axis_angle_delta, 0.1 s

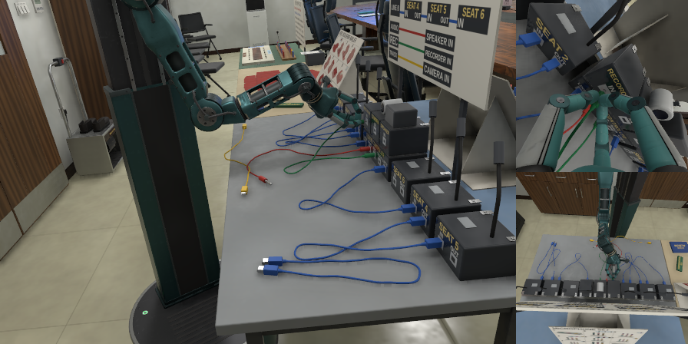R 257 513 115, 35 76 -55, 91 -15 38, 4, tips 0 -14 151, 2 1 147, -12 7 151. Base. Camera 1131 -271 508, -81 40 -43, 49 87 -10

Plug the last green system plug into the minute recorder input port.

position: 0.3 0.0 -0.1; rotation: 0.48 0.88 0.00 7.4; gripper: 0.0; thumb: 0.0 0.9 -0.5; index: -0.3 -0.1 -0.1; middle: 1.2 -0.6 -0.6
base: 0.0 0.0 0.0
